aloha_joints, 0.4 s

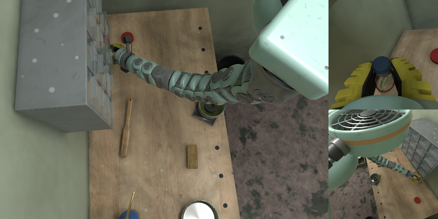R joints 79 9 -1 11 -84 -4 -72, 321 -532 1051, 1 -93 -36, -93 12 -36, 23. Torso joints 872. Camera 565 -49 1980, -20 -16 -97, -64 77 1
[1.387, 0.155, -0.024, 0.190, -1.460, -0.065, -1.261, 0.26, 0.872]

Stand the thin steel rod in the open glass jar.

[1.343, 0.158, -0.002, 0.184, -1.503, -0.068, -1.170, 0.72, 0.872]
